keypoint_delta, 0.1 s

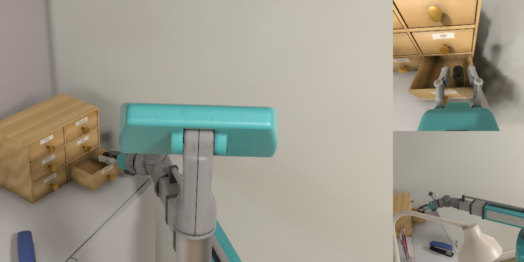R -222 991 1606, -79 22 58, 59 0 81, 34. Camera 1864, 2 49 87, 100 -3 0

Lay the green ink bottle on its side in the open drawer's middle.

R499500501499501499499501499
